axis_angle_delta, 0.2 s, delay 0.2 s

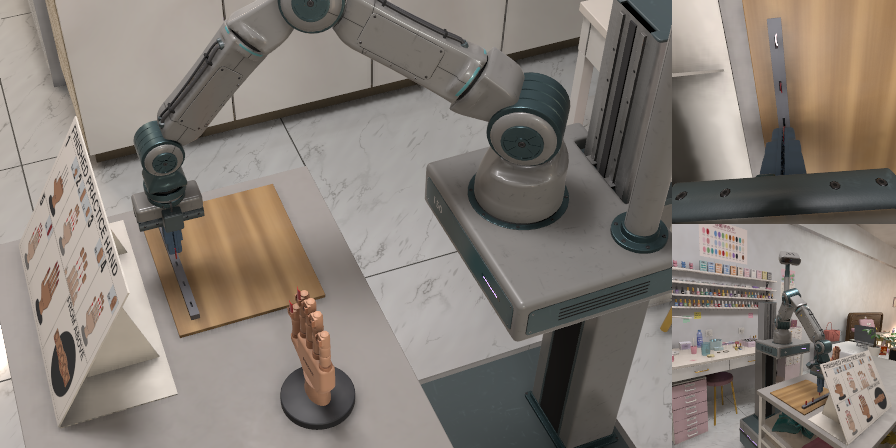R 601 -215 69, 1 0 -100, -100 2 -1, 1. Base. Camera 796 1143 1470, -24 -66 -71, -93 35 -1

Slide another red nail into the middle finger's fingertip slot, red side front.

position: -2.0 5.1 8.7; rotation: 0.47 0.39 0.79 0.6; gripper: 0.3
base: 0.0 0.0 0.0
